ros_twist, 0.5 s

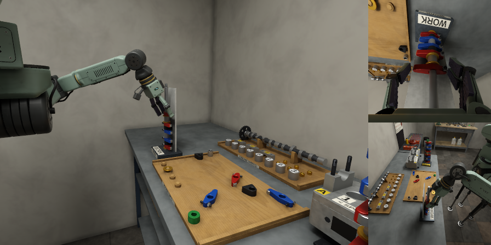R 713 30 194, 47 -15 -87, 29 96 -1, 85. Base. Camera 138 -583 327, 73 65 -21, 66 -75 0

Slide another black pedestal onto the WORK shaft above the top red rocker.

twist: {linear: {x: -0.047, y: -0.001, z: 0.033}, angular: {x: 0.00, y: 0.00, z: 0.00}}
gripper: {position: 0.085}
cmd_vel: {linear: {x: 0.000, y: 0.000}, angular: {z: 0.000}}
